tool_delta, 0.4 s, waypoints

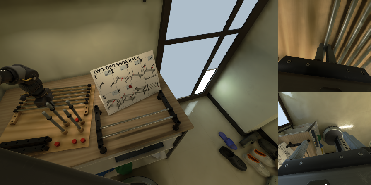R 482 311 154, 0 100 0, 34 0 -94, 110. L -562 670 452, 0 100 0, -15 0 99, 11. Head 13 49. Camera 705, 0 76 65, 100 0 0

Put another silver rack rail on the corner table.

R500500500 L419460381500500500490
